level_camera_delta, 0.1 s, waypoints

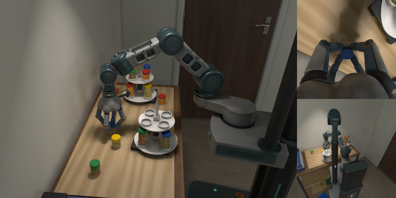R -162 742 1006, 0 100 0, -18 0 -98, 34, tips 0 -25 157, 26 0 157, 0 28 157, -27 0 157. Base. Camera 806, 1 51 86, 100 -2 0

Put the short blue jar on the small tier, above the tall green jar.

R502480497500499500485t500513494i480500491m500479490r520500491 B500500500
